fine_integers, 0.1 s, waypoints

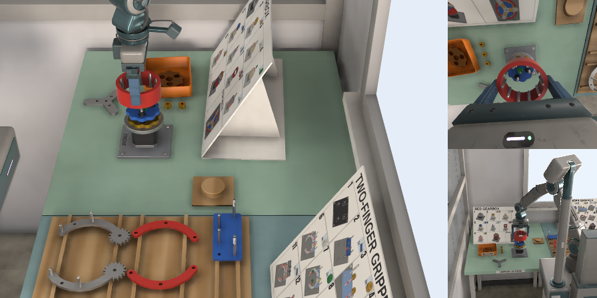R 425 324 160, 0 0 -100, 1 -100 0, 98. Base. Camera 631 -1023 1104, -1 77 -64, 100 1 0
42503,32414,15984,-31404,-123,9,9757,0,0,0

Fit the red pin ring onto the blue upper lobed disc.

42898,32818,15384,-31395,-84,-55,8960,-7,10,-8
